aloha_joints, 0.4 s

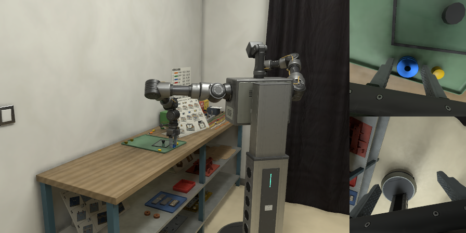R joints 123 28 -122 90 -75 29 148, 568 -273 256, 0 0 -100, 0 -100 0, 110. L joints -25 97 -7 132 -61 -16 3, 260 493 18, 0 0 -100, 82 -58 0, 55. Torso joints 759. Base. Camera -1605 785 612, 97 -16 -20, -16 -99 0
[-0.443, 1.687, -0.117, 2.298, -1.066, -0.280, 0.059, 0.50, 2.149, 0.485, -2.131, 1.572, -1.305, 0.505, 2.581, 1.00, 0.759, 0.000, 0.000, 0.000]

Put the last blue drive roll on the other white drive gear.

[-0.443, 1.687, -0.116, 2.297, -1.066, -0.278, 0.058, 0.03, 2.149, 0.485, -2.131, 1.572, -1.305, 0.505, 2.581, 1.00, 0.759, 0.000, 0.000, 0.000]
